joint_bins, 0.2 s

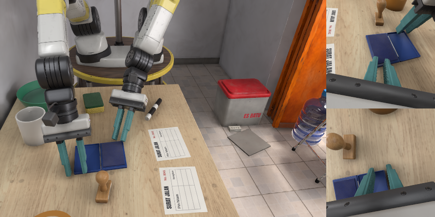R joints 3 53 5 64 -10 45 1, 827 -151 19, 30 9 -95, 7 -99 -7, 30. L joints 4 41 21 116 -160 23 138, 713 -33 25, 70 -30 -65, -40 -92 -1, 16. Camera 1335 -40 556, -81 18 -56, 18 98 6

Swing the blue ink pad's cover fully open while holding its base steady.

128 128 128 128 128 128 128 69 128 128 128 128 128 128 128 36
